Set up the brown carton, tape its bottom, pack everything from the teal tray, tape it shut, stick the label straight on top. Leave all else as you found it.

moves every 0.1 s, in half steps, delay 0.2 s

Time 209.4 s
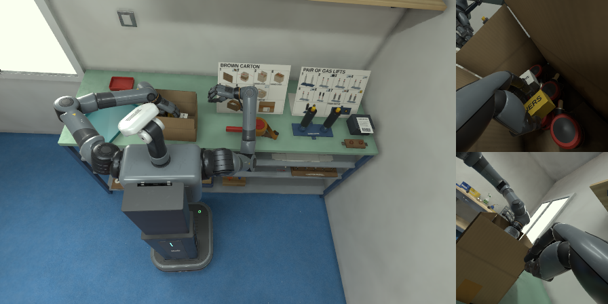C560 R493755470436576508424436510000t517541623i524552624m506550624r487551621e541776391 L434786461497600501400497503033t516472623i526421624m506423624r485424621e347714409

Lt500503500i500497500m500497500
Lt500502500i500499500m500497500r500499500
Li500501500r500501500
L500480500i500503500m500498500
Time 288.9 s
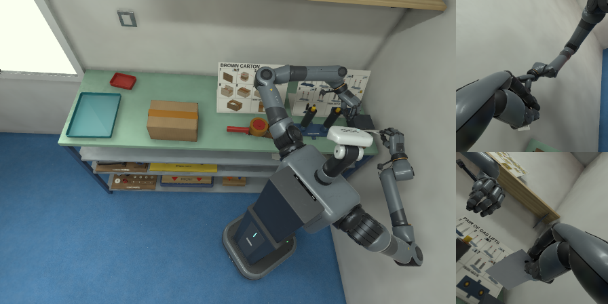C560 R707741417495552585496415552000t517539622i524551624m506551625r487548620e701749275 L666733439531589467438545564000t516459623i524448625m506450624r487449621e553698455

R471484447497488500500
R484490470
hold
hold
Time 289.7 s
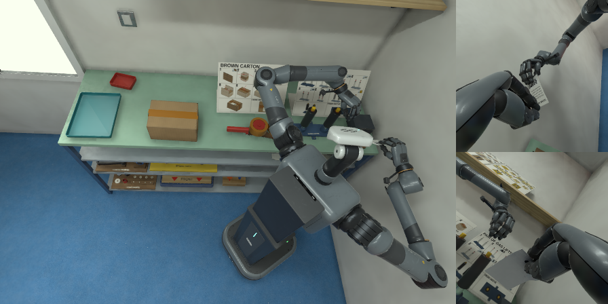C560 R700736402486554583491416554000t517539623i524551624m506551625r487549620e700737263 L666733439531589467438545564000t516459623i524448625m506450624r487449621e553698455

B494500496
B487500492
B481500488
B475500484
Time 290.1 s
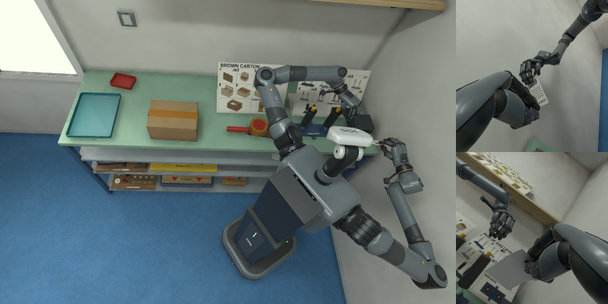C560 R699737401487555583491416554000t517539623i524551624m506551625r487549620e696737260 L665733438531589467439545565000t516459623i524448625m506450624r487449621e552698454

B469501480
B463501476
R499500496 B457501474
L497498497 B452501472
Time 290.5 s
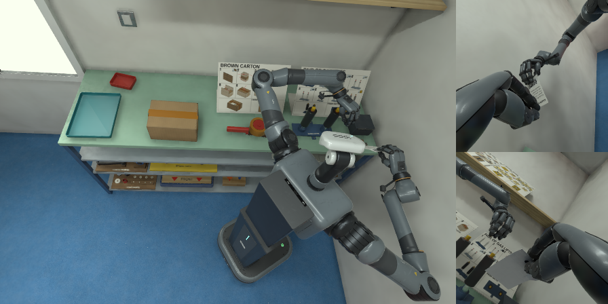C560 R692736388491554583494416554000t517539623i524551624m506551625r487549620e681737246 L661733427529589465442545568000t516459623i524448625m506450624r487449621e548698449

R496496499500500500500 B447502467
B443502464
R499500499 B440502463
B437502462
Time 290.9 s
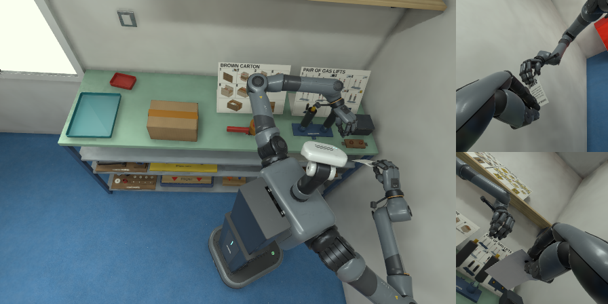C560 R676736363500554584500416554000t517539623i524551624m506551625r487549620e652736226 L649733405525589462450545574000t516459623i524448625m506450624r487449621e540698441

B434503459
B431503458
L499498499 B430503458
B429503458
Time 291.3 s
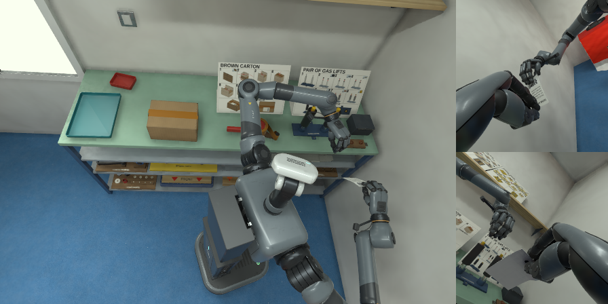C560 R657737340510554583506416554000t517539623i524551624m506551625r487549620e612736204 L635733385520589460459545579000t516459623i524448625m506450624r487449621e529698431

B429503456
B429503457
B430503457
B431503458
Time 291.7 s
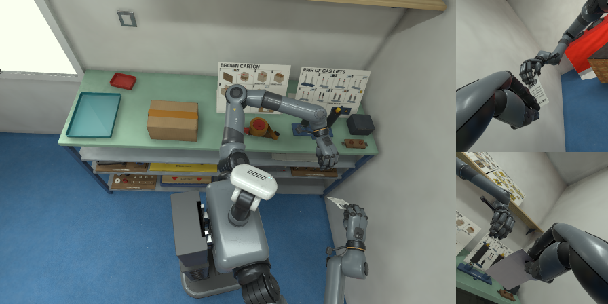C560 R630736315521554581513416553000t517539623i524551624m506551625r487549620e567737186 L614733363515589457470545584000t516459623i524448625m506450624r487449621e516698423

B433503459
B436503461
Rt503509497r500501500 B439502464
B442502467
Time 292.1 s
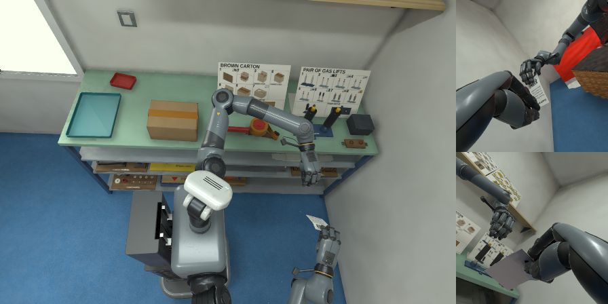C560 R597736293533554577521416550000t517539623i524551624m506551625r487549620e523737175 L589733342509589455482545587000t516459623i524448625m506450624r487449621e503698417

B447502468
B452502469
B457501474
B462501478
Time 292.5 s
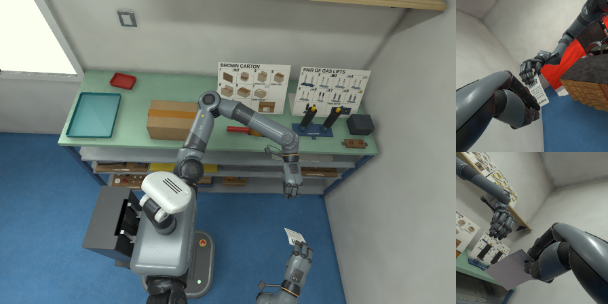C560 R573736280541554573526416548000t517539623i524551624m506551625r487550620e486737171 L569733330504589455492545589000t516459623i524448625m506450624r487449621e491698413

B468501481
B474501484
R504500501 L501502501 B480501489
R504502501 Lt501497499 B486500493
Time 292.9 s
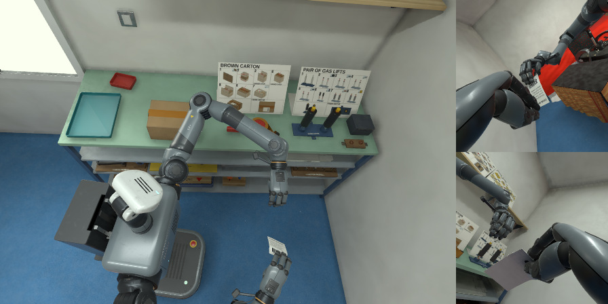C560 R558736274545554571529416546000t517539623i524551624m506551625r487550620e464737170 L557733324501589455497545589000t516459623i524448625m506450624r487449621e484698411

B493500496
B499500499
B501500503
B502500509
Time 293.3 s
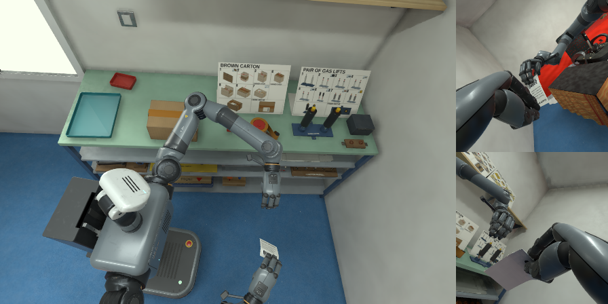C560 R553736273546554570529416546000t517539623i524551624m506551625r487550620e459737170 L553733323501589455498545589000t516459623i524448625m506450624r487449621e481698411

B503500516
B504500523
L500500503 B505501530
R501500501 B506501536
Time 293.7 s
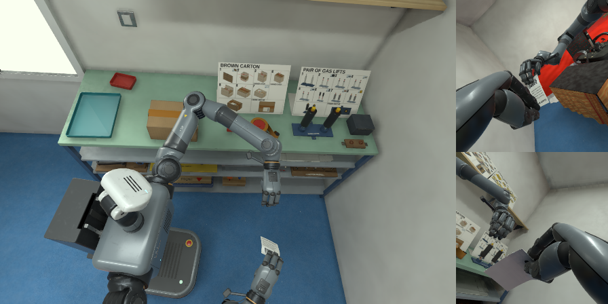C560 R555736277543554572528416547000t517539623i524551624m506551625r487550620e466737172 L553733328502589455495545589000t516459623i524448625m506450624r487449621e477698414

R501500501500498500500 L501500501 B506501540
R500500503 B507501544
B508501550
L499500501 B509501555
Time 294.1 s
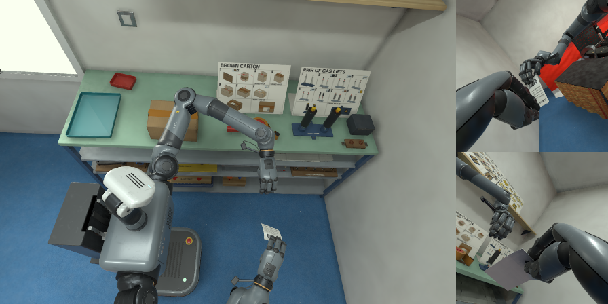C560 R559737293534554577522416550000t517539623i524551624m506551625r487550620e485736178 L551733342507589455484545588000t516459623i524448625m506450624r487449621e464698419

B509501559
B509501563
L499500501 B510501567
Lt500498499 B511501571
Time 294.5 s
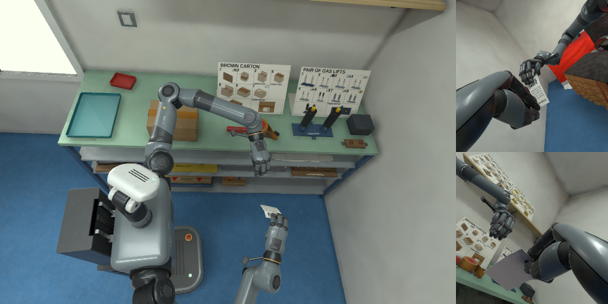C560 R561737316520554582513416553000t517539623i524551624m506551625r487550620e509736190 L545733363515589457469545584000t516459623i524448625m506450624r487449621e445698424

B512501574
R500500503 B512501576
B512501578
L497498500 B512502580
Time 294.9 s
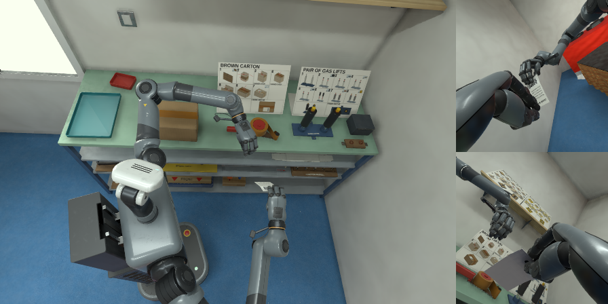C560 R557736350498554584499416554000t517539623i524551624m506551625r487550620e536736212 L530733391526589463449545573000t516460623i524449625m506450624r487449621e421698425

B512502582
B512502582
Lt501497499 B513502582
B513502582
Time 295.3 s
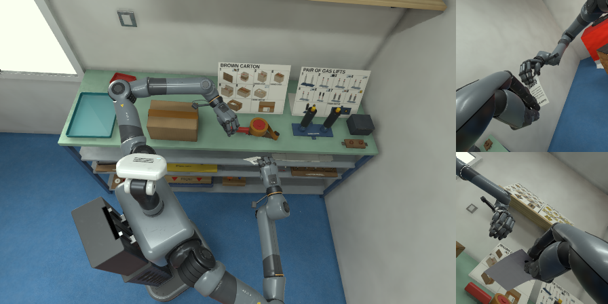C560 R547736378480554581487416553000t517539623i524551624m506551625r487550620e560736243 L510733412533589469434545560000t516460623i524449625m506450624r487449621e394698419

B512502581
Lt501497500 B512502581
B512502580
B512502578
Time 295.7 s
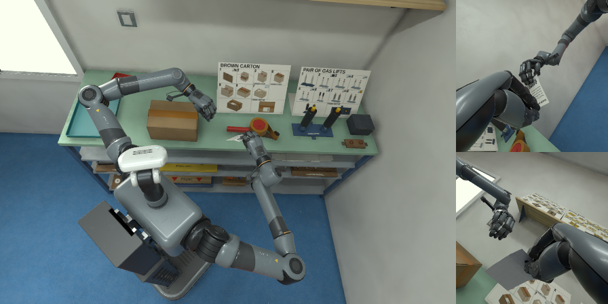C560 R525737409457554572472416547000t517539623i524551624m506551625r487550620e575736279 L480733431541589480420545538000t516460623i524449625m506450624r487449621e369698407

Rt501509497 B511502575
B511502573
B510502571
B510502568
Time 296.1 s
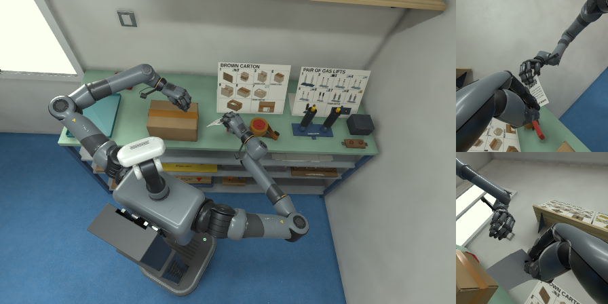C560 R501737429441554560462416539000t517539623i524551624m506551625r487550620e580736314 L452733440544589490413545518000t516460623i524448625m506450624r487449621e350698390

B509502563
B509502559
L503500500t500497499 B508502555
B507502551
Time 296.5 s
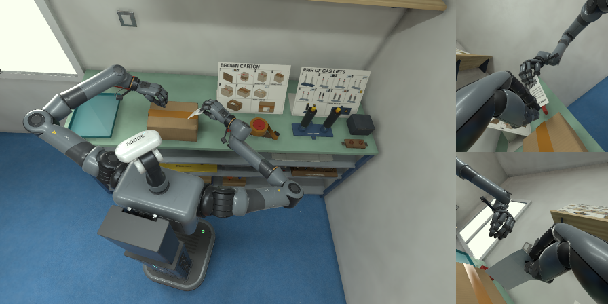C560 R480736440432554549456416531000t517539623i524551624m506551625r487550620e577736345 L430733442545589498411545502000t516460623i524448625m506450624r487449621e337698373

R501500499 B506502546
B505502541
B505502536
B504502531
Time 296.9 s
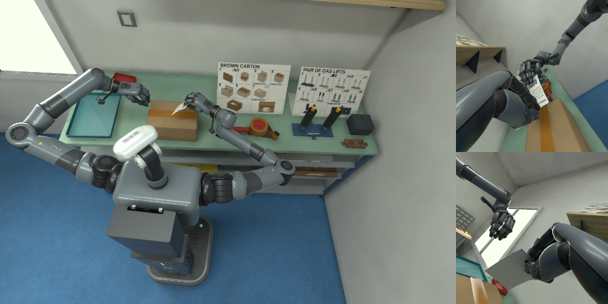C560 R461737446425554538451416524000t517539623i524551624m506551625r487550620e572736365 L411733441545589505412545489000t516459623i524448625m506450624r487449621e330698359

R503500500 B503502525
Lt501498499 B502502519
B501502514
R503498500 L503500500 B500502508
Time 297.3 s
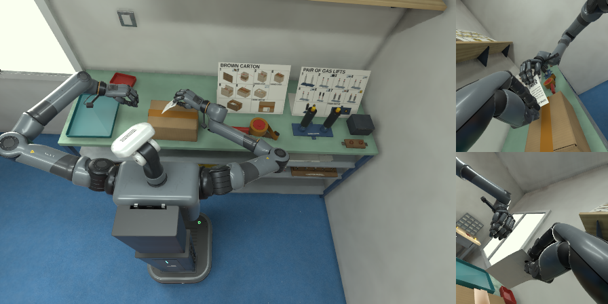C560 R449737449422554531449416520000t517539623i524551624m506551625r487550620e568736376 L400733439545589509413545481000t516459623i524448625m506450624r487449621e327698352

L503500500
hold
hold
R500502500 L501502501 B500500500
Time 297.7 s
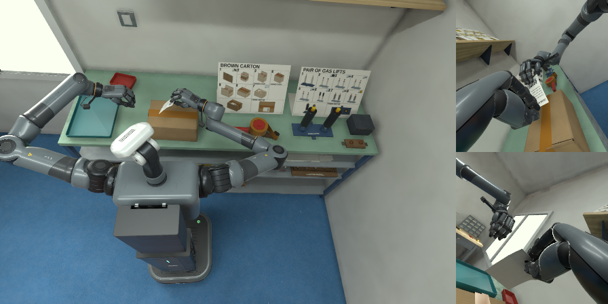C560 R448736449422554530449416519000t517539623i524551624m506551625r487550620e568736377 L399733439544589510413545480000t516460623i524448625m506450624r487449621e327698350

R500508500504496499500 L511516508500506500500
R499518501507490498500 L523532517500512500500
R499528504510486498500 L533548526501516499500
R500534503513484498500 L540558533500520497500
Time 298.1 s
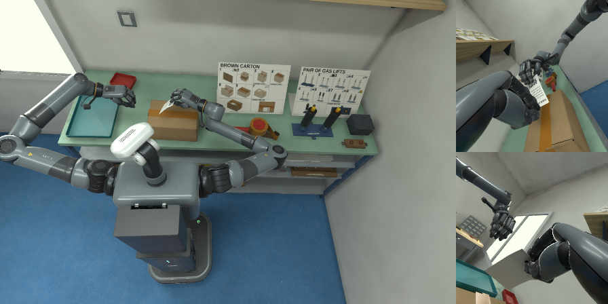C560 R448737448421554529448416516000t517539623i524551624m506551625r487550620e567735378 L401735439545589508413545483000t516460623i524448625m506450624r487449621e327701355

R500534503514482497500 L543562533500522500500
R499534501514482497500 L543558531501520499500e522566569
R499528501511486497500 L539548526501516499500e522566555
R500522500508488497500 L527538521501512499500
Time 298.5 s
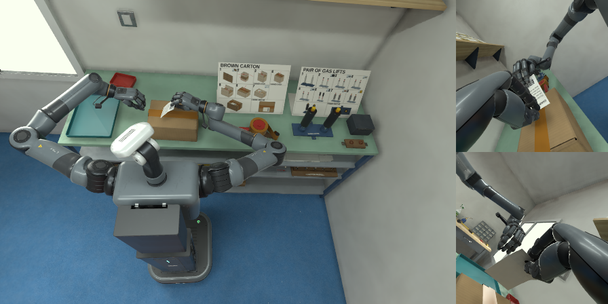C560 R448746449418552524446416499000t517539623i524551624m506551625r487550620e565733382 L411749447547588501412547498000t516460623i524448625m506450624r487449621e331712371

R499512499 L514520511
L504506501500502500500t501497499
hold
hold
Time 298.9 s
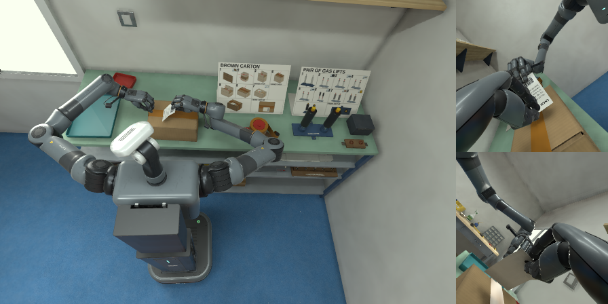C560 R447749449418552522445417493000t517539623i524551624m506551625r487550620e564732384 L415755450547588498412547503000t516460623i524448625m506450624r487449621e334719377

hold
L500500500
R500504497 Lt500497499
R497512492
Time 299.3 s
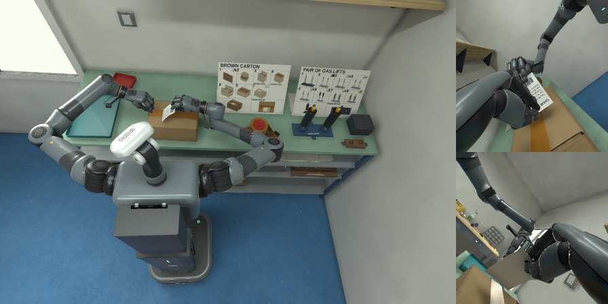C560 R447749449418553522445417493000t517539623i524551624m506551625r487550620e564732384 L414755450547588498412547504000t517460623i524448625m506450624r487449621e334718377

R494518489500502500500 L504502499
R496522490 L511506500
R498522493 L520510500e503516506
R503522497 L527512498e504526504
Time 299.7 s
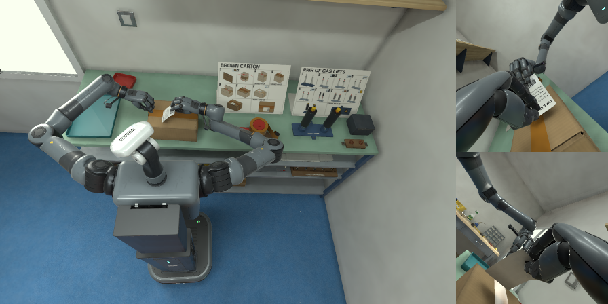C560 R447752447418553522445417494000t517539623i524551624m506551625r487550620e564735383 L415755450547588498412547503000t516460623i524448625m506450624r487449621e335719377

R508520500499500499500 L531514497e504520504
R513520498499500496500 L531516497e506506508
R516524498500500494500 L532520495
R518520501500500494500 L534516500501498501500
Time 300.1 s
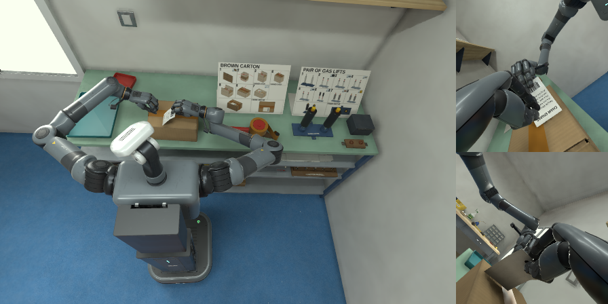C560 R448758447419554522444418494000t517539623i524551624m506551625r487550620e565736382 L422759450547588498412547503000t516460623i524448625m506450624r487449621e336723379

R518522501500500494500 L531518500
R514526500500500492500 L525520497
R511528500500500492500 L520522497
R511530500500500492500 L516524498
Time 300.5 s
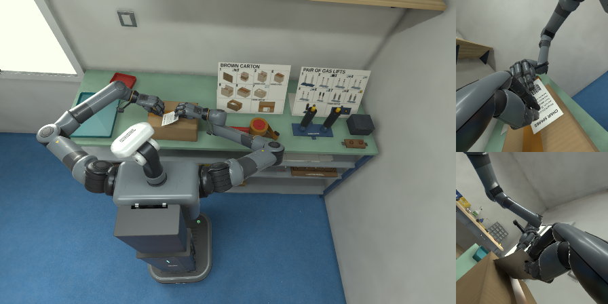C560 R452762447421557522440420494000t517539623i524551624m506551625r487550620e566735381 L428762450547588498412547503000t516460623i524448625m506450624r487449621e338725381

R511524500500500492500 L510526501
R506512500 L506526500
R501504501 L501524499
L500520500
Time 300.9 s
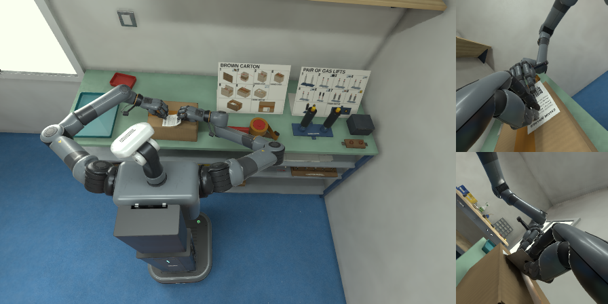C560 R454768447425562522436424494000t517539623i524552624m506551625r487550620e566734381 L431768450547589498412547503000t516460623i524448625m506450624r487449621e339728382

R500500500 L500518500t501493498i500506498m500502499
L501516499t503482493i499514494m500506497
Lt505472485i498520490m500510495
hold
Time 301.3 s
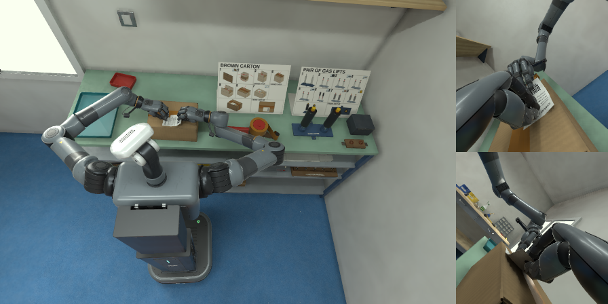C560 R454768447425562522435424494000t517539623i524552624m506551624r487550620e566734381 L431770449547588499412547503000t516456622i524447625m506449624r487449621e339729382

Lt505475485
R501500501 Lt503482490i499515493m500507496
Lt505476486i498519491m500509495
R503500503
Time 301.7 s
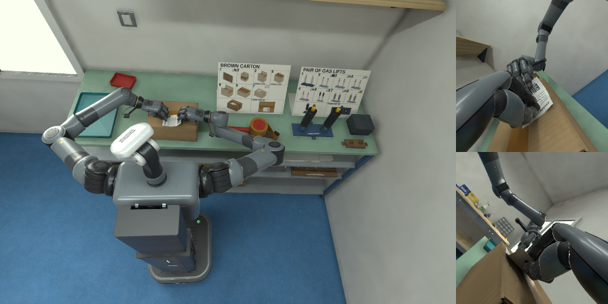C560 R454768447425562522436424494000t517539623i524552624m506551625r487550620e566734381 L431771449547588499412547503000t516453620i524448625m506449624r487449621e339729382

hold
Li498520490
hold
Lt506475487m500510495
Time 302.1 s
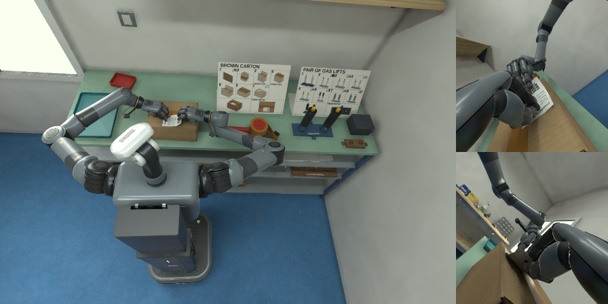C560 R454768447425562522436424494000t517539623i524552624m506551624r487550620e566734381 L431771449547588499412547503000t516453620i524448625m506449624r487449621e339729382

Rt501507498i500494498m500498499
Rt500502499i500498499m500499499
Rt500499500i500501500m500501500
Rt500499500i500501500m500501500r500502500
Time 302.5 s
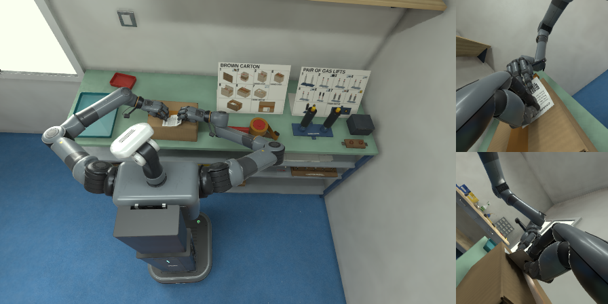C560 R454768447425562522436424494000t517539623i524552624m506551625r487550620e566734381 L431771449547588499412547503000t516453620i524448625m506449624r487449621e339729382

Rt500498500i500502500m500502500r500503500
Rt500497500i500503500m500503500r500504500
Rt500493500i501507500m500508500r499508500
Rt500491500i501508500m500509500r499509501
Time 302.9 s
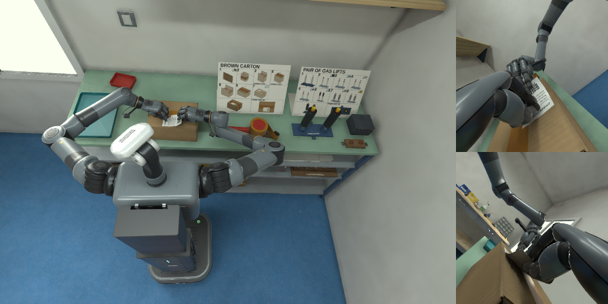C560 R454768447425562522436424494000t517537623i524554624m506553624r487552620e566734381 L431771449547588499412547503000t516452621i524448625m506449624r487449621e339729382

R501502501t499491501r499508501
Rt499492501
hold
hold
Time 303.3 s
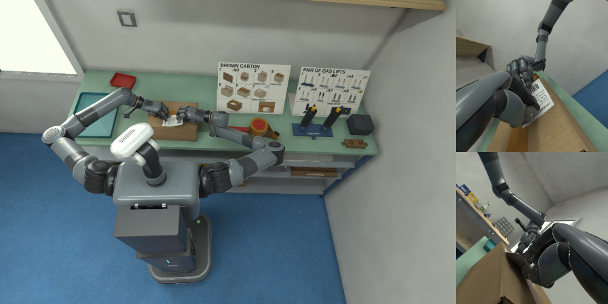C560 R454768447425562522436424494016t518529623i525561624m506562624r486561620e566734381 L431771449547588499412547503000t516452621i524448625m506449624r487449621e339729382

R506500503t498498500
R514498503
R527498501t498499500
R541496501499502499500t498500500 L501510501
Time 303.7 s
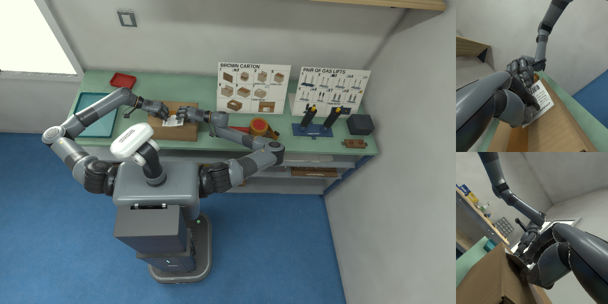C560 R454768447425562522436424494020t518526624i525562624m506562624r486562621e566734381 L431771449547588499412547503000t516452621i524448625m506449624r487449621e339729382

R554496502496502499500 L503510500
R576500502489500500500t499500500
R592506500482500502500t500503500 L503510500
R595514500479502502500t501505500 L506510500
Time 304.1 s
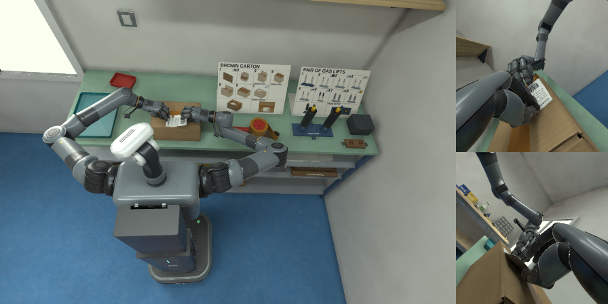C560 R467767447425563520435424498019t516526624i525562624m506562624r486562621e570729376 L432771449547588499412547503000t515452621i524448625m506448624r487449621e339729382

R586526500479502502500e511478480 L510510498
R557550502484500502500e500502500 L521510498
R524570504 L534510500
R494564503 L542510499e516502518
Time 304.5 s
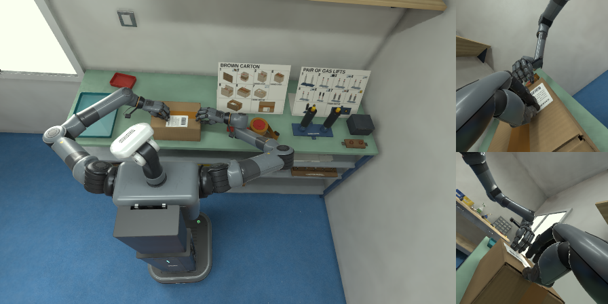C560 R484771446424564513436423509015t516531624i525562624m506562624r486562621e573725371 L433771449547588499412547503000t516452621i524448625m506449624r487449621e340729383

R477552500 L551510499e520502522
R476552502m500494500 L565514499t506472485e526506528
Rt500501499i500497499m500497499r500499500 L567516506
Rt501506498i499492498m500494498r500498499 L551512508t506475486
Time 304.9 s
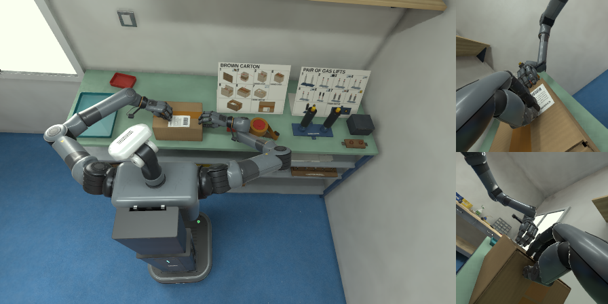C560 R482777446422562513439421507021t517531624i525568625m506570625r486565621e571730373 L441771448547588499412547503000t515453621i524449625m506450624r487449621e344729388

R487542504t501507499 L542512505499500499500
R487540504r500497499 L538512501
R489540506493500490500t500502500r500498500 L532512495
Rr500499500 L510510481
